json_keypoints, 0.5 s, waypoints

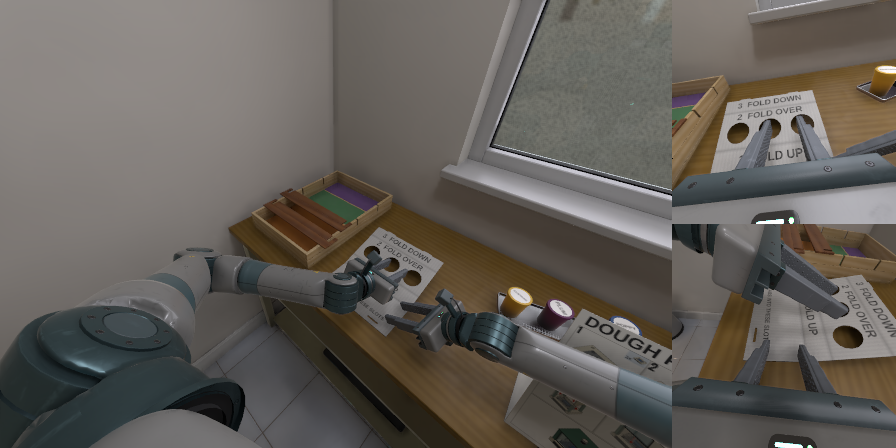R 540 132 19, 21 73 -65, 96 -27 0, 52. L 630 191 79, 89 -14 -44, -16 -99 0, 46. Base. Camera 122 49 653, 64 44 -63, 57 -82 0
{"right": {"points": [514.7, 44.4, 96.9, 505.3, 142.3, 19.3, 574.7, 122.4, 19.4]}, "left": {"points": [523.5, 208.8, 131.3, 624.6, 158.8, 78.8, 635.3, 224.0, 78.9]}, "base": [0.0, 0.0, 0.000]}

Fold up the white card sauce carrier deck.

{"right": {"points": [514.3, 44.7, 85.3, 504.5, 140.2, 4.8, 573.8, 120.1, 4.8]}, "left": {"points": [536.7, 201.4, 139.3, 639.6, 176.3, 81.3, 641.8, 203.2, 79.9]}, "base": [-0.1, 0.0, 0.000]}
